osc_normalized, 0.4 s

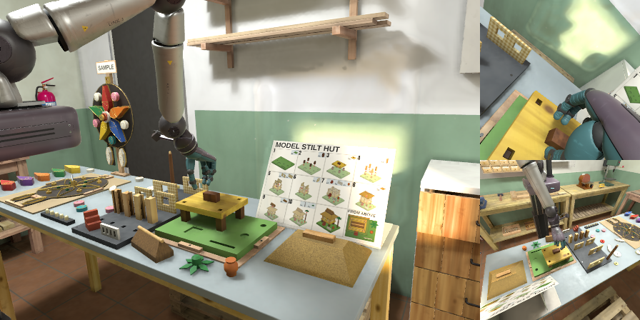R 558 -39 133, 0 -3 -100, 100 -2 0, 41, tips 15 19 124, 24 75 125, 7 75 125, -10 40 63, -21 39 59. Base. Camera -244 -718 455, 82 53 -23, 54 -84 -4

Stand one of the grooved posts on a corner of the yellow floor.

[-0.140, 0.576, 0.011, 0.018, -0.004, -0.002, 0.14, 0.000, 0.000, 0.000, 0.000, 0.000, 0.000, 0.000, 0.000, 0.000, 0.000, 0.000, 0.014, -0.002, -0.001, 0.007, 0.000, 0.000, 0.000]
